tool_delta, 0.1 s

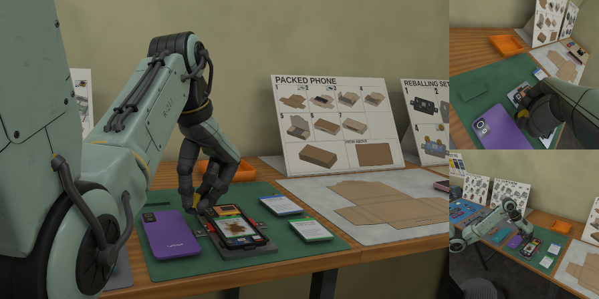R -41 270 619, -22 97 -12, 75 25 62, 6, tips 19 44 148, 31 71 150, 8 67 149, -14 52 67. Camera 328, 1 27 96, 100 -5 0

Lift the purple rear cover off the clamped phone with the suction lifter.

R501541490484500498494t503520492i496485494m500496499r500500499
